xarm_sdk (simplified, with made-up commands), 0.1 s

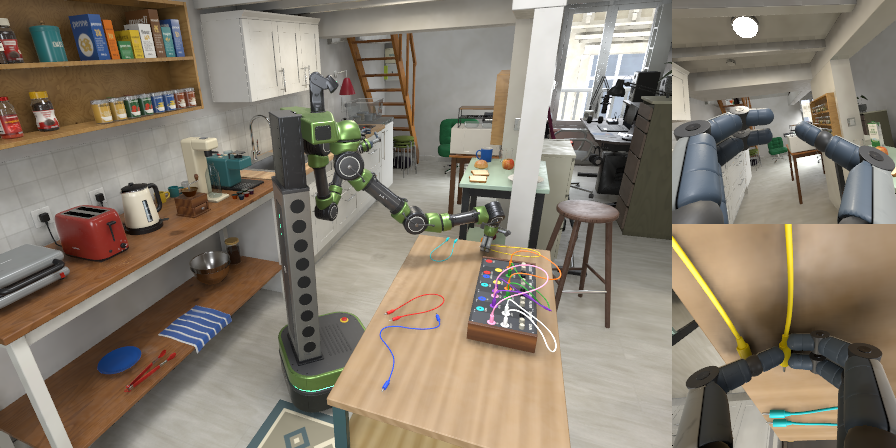R 715 -312 1, -6 13 -99, -75 -66 -4, 2, tips 0 -8 125, 12 11 129, -12 10 130. L 497 474 450, 69 52 51, 69 -69 -22, 21, tips 0 20 130, 12 -18 131, -12 -18 131. Base. Camera -446 -1693 877, 28 88 -39, 95 -32 -5
right.set_servo_cartesian([715.4, -312.5, 0.5, -177.8, 7.8, -48.2])
right.set_gripper_position(13)
right.move_thumb(0.0, -8.4, 125.5)
right.move_index(11.5, 11.0, 129.5)
right.move_middle(-11.5, 10.2, 130.4)
left.set_servo_cartesian([496.8, 473.5, 449.7, -23.4, -56.5, -115.5])
left.set_gripper_position(141)
left.move_thumb(0.0, 19.7, 129.5)
left.move_index(11.5, -18.3, 130.7)
left.move_middle(-11.5, -18.4, 130.6)
base.move(0.0, 0.0, 0.0)

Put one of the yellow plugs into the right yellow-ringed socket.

right.set_servo_cartesian([715.6, -312.3, 10.8, -177.7, 7.9, -48.1])
right.set_gripper_position(0)
right.move_thumb(0.0, 8.6, 113.0)
right.move_index(11.5, -5.5, 119.9)
right.move_middle(-11.5, -6.9, 119.4)
left.set_servo_cartesian([497.2, 473.4, 449.5, -23.3, -56.4, -115.6])
left.set_gripper_position(140)
left.move_thumb(0.0, 19.6, 129.6)
left.move_index(11.5, -18.2, 130.8)
left.move_middle(-11.5, -18.9, 130.8)
base.move(0.1, 0.1, 0.0)
